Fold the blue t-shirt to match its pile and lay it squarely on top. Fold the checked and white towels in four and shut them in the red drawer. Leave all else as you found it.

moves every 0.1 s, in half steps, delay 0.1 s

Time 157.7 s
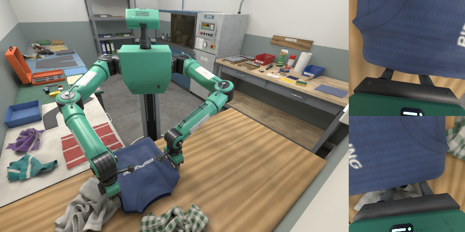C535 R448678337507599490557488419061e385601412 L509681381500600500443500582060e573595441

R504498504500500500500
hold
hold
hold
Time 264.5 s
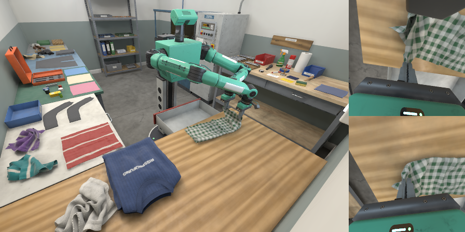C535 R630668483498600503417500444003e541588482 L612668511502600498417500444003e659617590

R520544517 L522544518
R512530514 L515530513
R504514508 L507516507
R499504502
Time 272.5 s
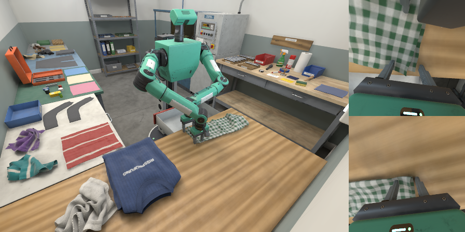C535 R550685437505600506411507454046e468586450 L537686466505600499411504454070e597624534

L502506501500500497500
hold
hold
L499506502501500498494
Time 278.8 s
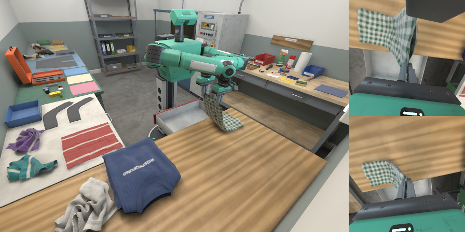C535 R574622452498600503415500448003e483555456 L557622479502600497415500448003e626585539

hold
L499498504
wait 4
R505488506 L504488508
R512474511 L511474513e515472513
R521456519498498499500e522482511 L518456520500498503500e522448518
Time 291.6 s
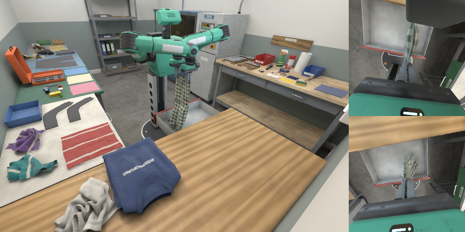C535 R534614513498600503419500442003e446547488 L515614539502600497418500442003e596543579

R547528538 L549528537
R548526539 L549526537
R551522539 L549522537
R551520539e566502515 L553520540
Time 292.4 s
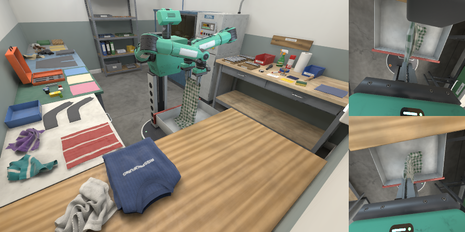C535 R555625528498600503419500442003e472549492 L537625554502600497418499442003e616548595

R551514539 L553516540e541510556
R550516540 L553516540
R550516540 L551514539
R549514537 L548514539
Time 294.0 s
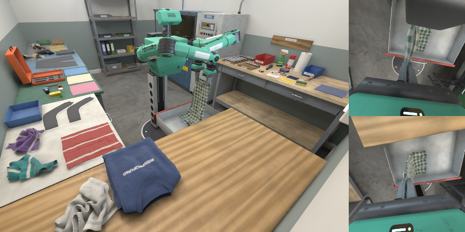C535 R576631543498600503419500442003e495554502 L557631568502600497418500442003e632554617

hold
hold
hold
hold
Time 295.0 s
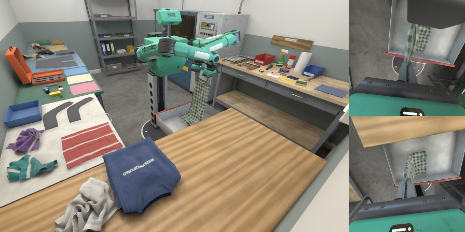C535 R576632543498600503418500442003e496555502 L558632568502600497418500442003e632555618

R527554521 L527554521
R527560524 L529558525e517538524
R527558524 L527560524e517534524
R528558522 L527558524
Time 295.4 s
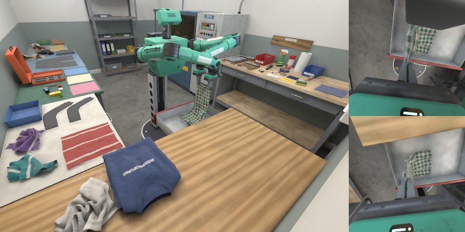C535 R581643547497600503418500442003e503561505 L563643572502600497418500442003e636562622

R527558524 L527558524501500498500
R527558521498500499500 L527560524
R523560519 L525560520
R512564514501500496500 L514564512501500498500
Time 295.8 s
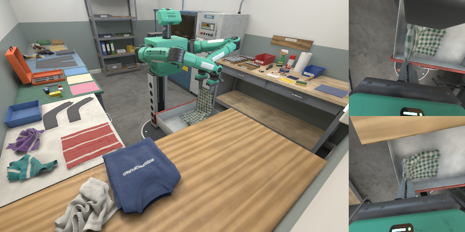C535 R588655551498600503418500442003e511569509 L569655577502600497418500442003e639570628

R502566504502500494500 L502566504503500495500e498536474
R491568496505500493500 L491568496505500493500e489534450
R485568490505500493500e494542488 L486566492505498493500
R483566490505500493500e491538489 L483566493505500493500
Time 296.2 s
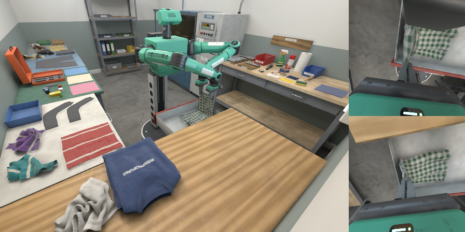C535 R589669552500600504419503442003e513578510 L571670578504600499418503442003e639577624

R483564493505500493500 L483566493503500492500
R478564489506500492500 L479564488504500491500
R473556483507500490500 L472556480507500490500
R465556477508500489500 L465556477508500489500
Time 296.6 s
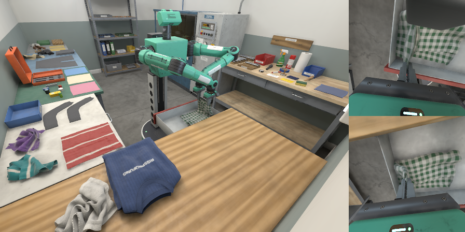C535 R586683550505600508419509442003e510586507 L568684576510599503419509442003e635587612

R461554475509500487500 L463554476508500489500e452540422
R463552476509500487500 L463552476506500487500
R465552477509500487500 L465550477506500487500
R462554478508500489500 L463552479508500489500
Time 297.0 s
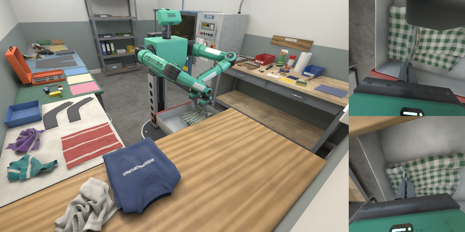C535 R579695545514598514420519443003e502593500 L561695571518598509420520443003e625596596

R465548477506500487500 L465548477508500489500
R469540481505500489500 L469540481507500490500
R478530487506500492500 L478528487505500493500
R489514495 L487514494502500497500
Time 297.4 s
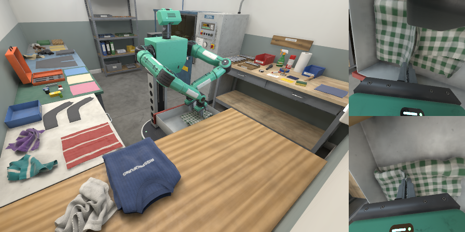C535 R572706540522596519422529445003e493600495 L554706566526596515422529444003e614606585

hold
hold
hold
R498498499500500500510 L500498500498500499510
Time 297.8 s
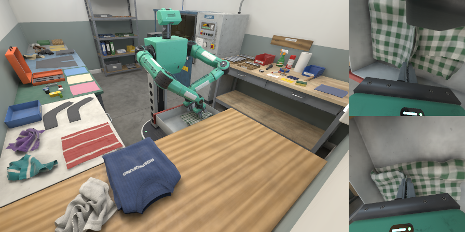C535 R571708540523595521422531445003e490602494 L553708565527595516423531445003e612608583

R498498499500500500509 L500500500498500499509e498494496
L499500502
L499498502
hold
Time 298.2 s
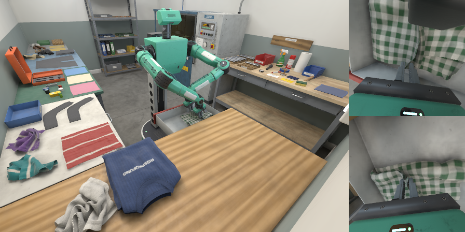C535 R571708539523595521422531445012e490602494 L553708565527595515423531445012e612607582

hold
hold
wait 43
R499498502500500500510 L499498502500500500510
R499496502 L499496502
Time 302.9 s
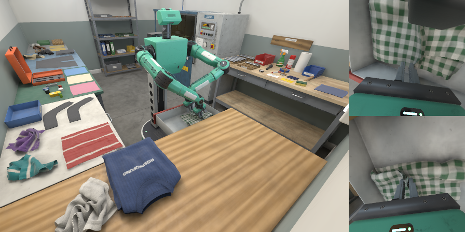C535 R571708539523595521422531445015e490602494 L553708565527595515423531445012e612607582

R499492502 L499492502500500500505
R496484499500500500503 L496484499
R492474497500500500505 L492476497
R491466496 L491474496
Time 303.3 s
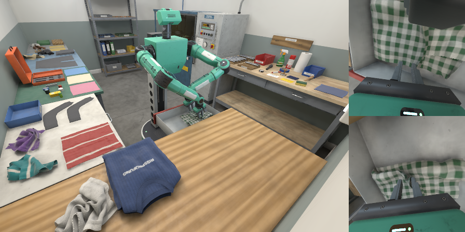C535 R571706539523595521422531445027e490601493 L552706565527595515423531445024e612606582

R487462494 L491474496500500500504
R477452484495500504500 L489466495499500502500
R467440477493500510504 L486458492497500505500
R461434475491500513500e482438487 L483456490495500507500
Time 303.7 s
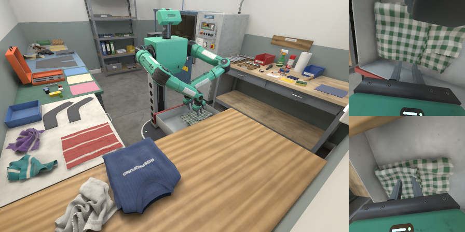C535 R567697536522596519422528444032e487595491 L550699564526595515422530445028e612603581

R456436472491500513500 L482456487493500510503
R451446468492498511500 L480456486492500511500e513470506
R446458462496500509503 L479458485492500511500e508476506
R441474458 L475468480491500509500e500488500
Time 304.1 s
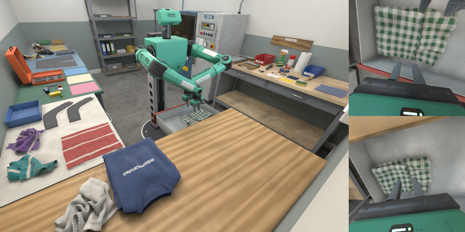C535 R558685530513598513420519443035e481583488 L547690561519598510420521443031e614598583

R439484455499500502500 L471482475493500510500e497500498
R437490453 L468494470495500511500e493504493
R437490453500500500504 L467502467495500511504
R437490453 L467508464493500510500
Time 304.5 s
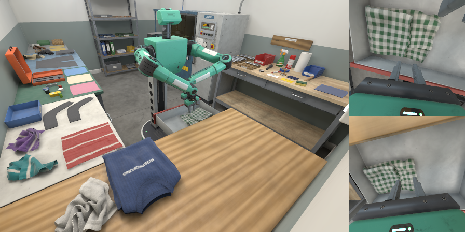C535 R546682520512598513420517443039e468578484 L541687555512599505419513443031e614596582

R437488453e432488489 L467510464493500510500
R437488453 L475514465496500509500
R438488456499500502504e423502492 L486520468497500508500
R438490456 L496526468497500505500
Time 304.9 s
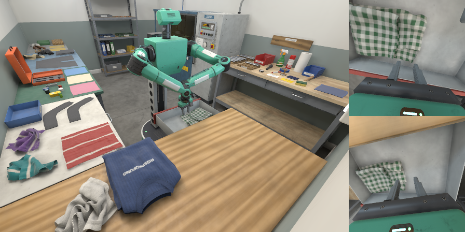C535 R533680510513598513420518443043e453575481 L535690547506600502419506442035e611600580

R436490455 L500530468497500505500
R436488455e414518500 L503532468498500506500
R438488459500500500504e414520503 L502532470498500506500
R448490466e435514505 L501524474
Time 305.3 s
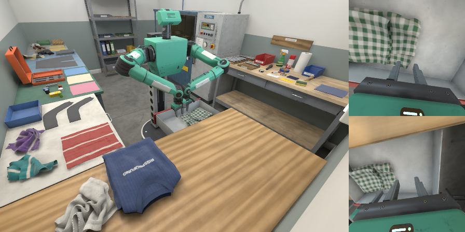C535 R520677500512598513420517443047e435577481 L535697540502600501419502442035e609605579

R463490476 L502518484
R483494490 L502510494499500502500
R496496499
hold
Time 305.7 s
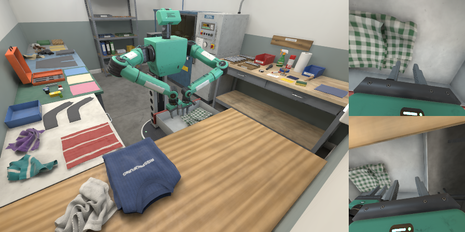C535 R513676496512598513420518443046e425578482 L535700537500600500418500442035e608608579

hold
hold
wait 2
R502498504 L502498504
hold
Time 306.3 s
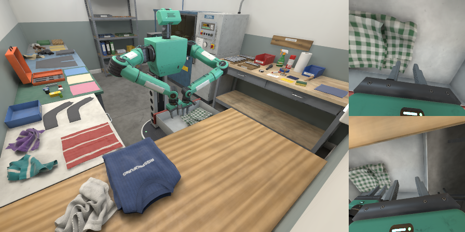C535 R513676496512598513420517443046e425578482 L535700537500600500418500442035e608608579

hold
hold
L502508501
L503520502
L502534504
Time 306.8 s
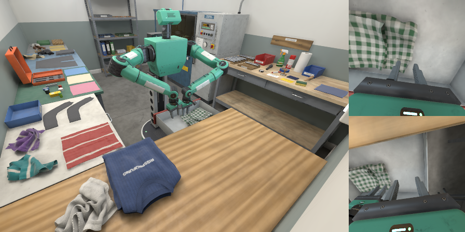C535 R513676496512598513420517443046e425578482 L536701537500600500418500442035e608608579

L502542504
L505548503e492526501
L505546503e492524501
L503538502e493522503
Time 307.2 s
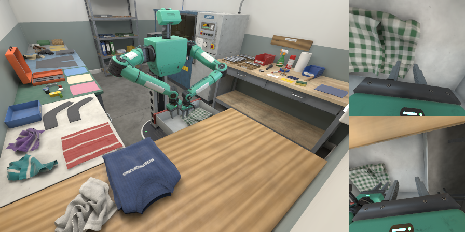C535 R513676496512598513420517443046e425578482 L536709537500600500418500442035e607613580

L502526504e496516502
L500512503
hold
L499498502499500502497
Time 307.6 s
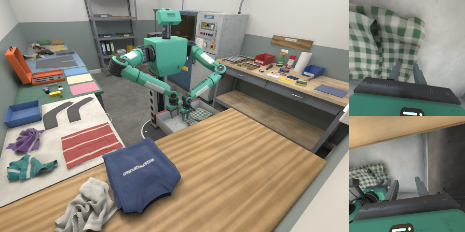C535 R513676496512598513420517443046e425579482 L537716537500600500418500442035e606616580

hold
L500498503500500500500
hold
hold
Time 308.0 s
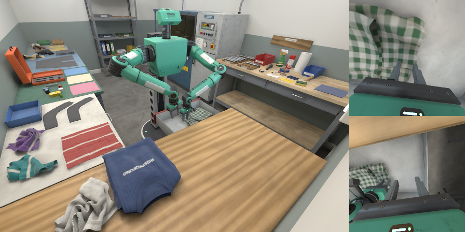C535 R513676496512598513420517443046e425579482 L537715537500600500418500442032e606617580

hold
L500500503
L500502503
L500504503
hold
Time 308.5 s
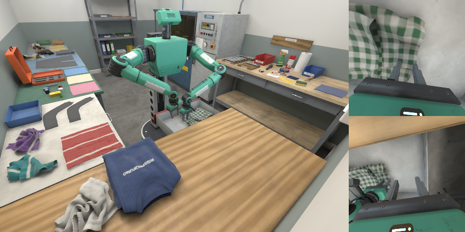C535 R513676496512598513420517443046e425579482 L537716537500600500418500442032e606617580

L500502503
L502502501
L502502501
L499502502
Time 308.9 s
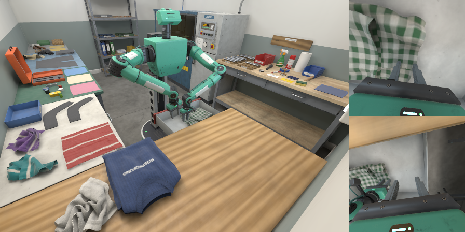C535 R513676496512598513420517443046e425579482 L537717537500600500418500442032e606617580

L499502502
L500502503
L502502501
L500502503
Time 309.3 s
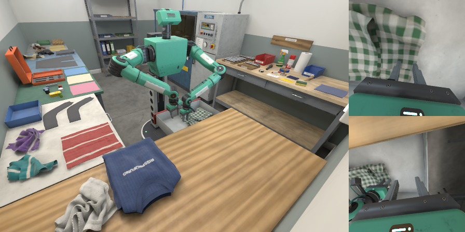C535 R513676496512598513420517443046e425579482 L537717537500600500418500442032e605618580

hold
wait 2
L502500504500500500494
L504502505
L507502505500500500492
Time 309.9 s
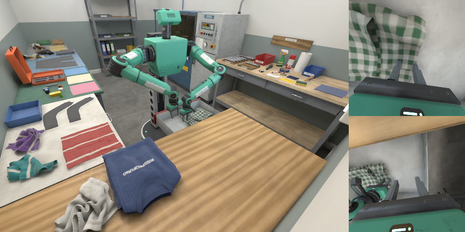C535 R513676496512598513420517443046e425579482 L537718537500600500418500442028e605618580

L505502506
L505502506500500500493
R502498501 L507502507
L510502507500500500493
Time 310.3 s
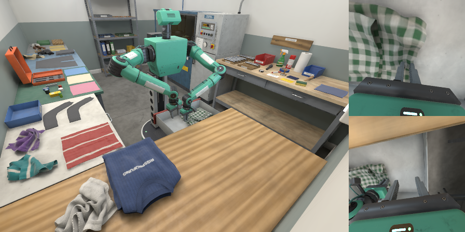C535 R513676496512598513420517443046e425579482 L538718538500600500418500442014e606618581

L510502510500500500493
L509502509
L505502506
hold
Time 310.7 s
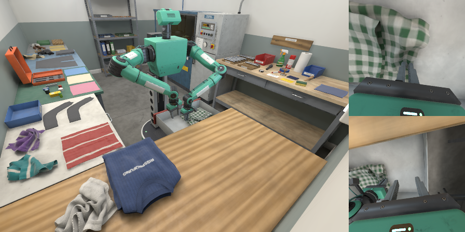C535 R513676496512598513420517443046e425579482 L539717539500600500418499442008e608618582

L502502504
hold
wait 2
L500502503500500500497
hold
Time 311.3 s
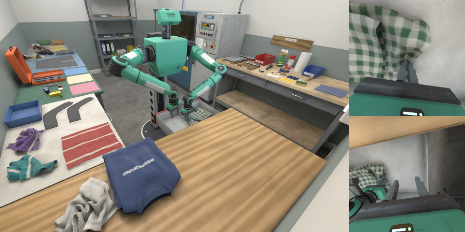C535 R513676496512598513420517443046e425579482 L539718539500600500418500442006e608618582

hold
hold
hold
L501496506501498498497
L500490507
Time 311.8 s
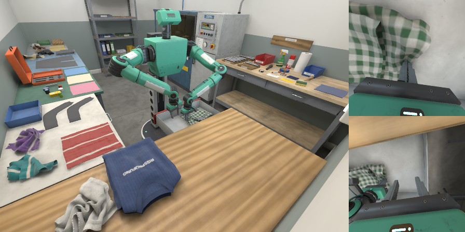C535 R513676496512598513420517443046e425579482 L539718539500600500418500442002e608618582

L496482509
L494478513
L489480519
L488488524
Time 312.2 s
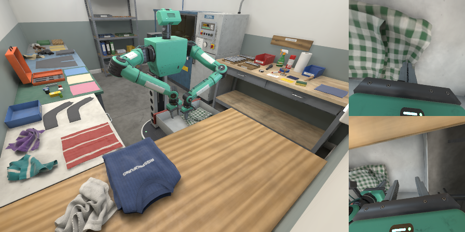C535 R513676496512598513420517443046e425579482 L538714541500600500419500442002e608616582

L489492522
L493494517
L495496511
hold
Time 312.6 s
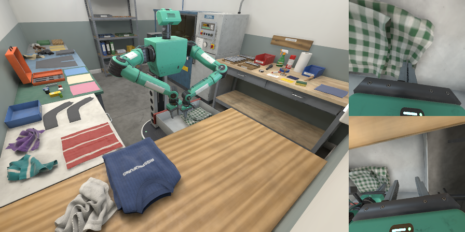C535 R513676496512598513420517443046e425579482 L536713545500600500419500442002e609616583

hold
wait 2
R505508511502500497496 L502498501498500503500
R509520519505500493488 L502496501497500505500
R514534529507500490500 L503494502494500508500
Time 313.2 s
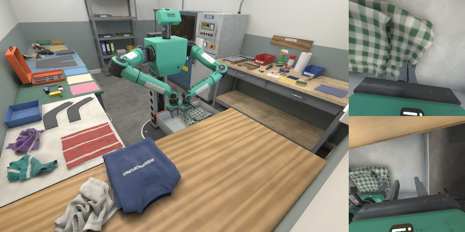C535 R514678497514598514420519443035e425579482 L536713545499600499419499442002e609616583

R519544535510500485492 L503492502492500511500e522496521
R521550539512500484500 L505492503491500513500e526496526
R521550539512500484491 L506492502489500512500e526498528
R521548539512500484500 L505492503491500513500e525502530
